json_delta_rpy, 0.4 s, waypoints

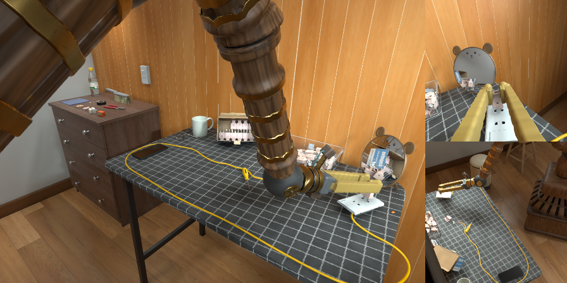R 917 665 96, 92 27 -28, 28 -96 1, 15. Camera 411 52 520, 8 91 -40, 100 -9 -2

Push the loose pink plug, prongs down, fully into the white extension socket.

{"arm": {"position": {"x": -3.4, "y": -0.8, "z": -13.7}, "rotation": {"roll": 0.9, "pitch": -2.7, "yaw": 0.0}, "grip": 0.00}}
